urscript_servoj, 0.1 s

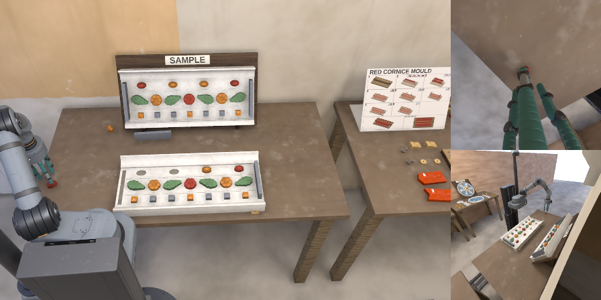R joints -82 59 46 95 -12 45 5, 455 306 68, -1 -1 -100, 10 -99 1, 46. Torso joints 824. Base. Camera -503 -326 1314, 64 -7 -76, -9 -100 2
servoj([-1.4269, 1.0379, 0.8074, 1.6650, -0.2174, 0.7895, 0.0918])
rq_move(164)
set_torso([0.824])
set_base([0.000, 0.000, 0.0000])

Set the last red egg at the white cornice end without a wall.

servoj([-1.4290, 1.0405, 0.8233, 1.6634, -0.2004, 0.7633, 0.0913])
set_base([0.000, 0.000, 0.0001])
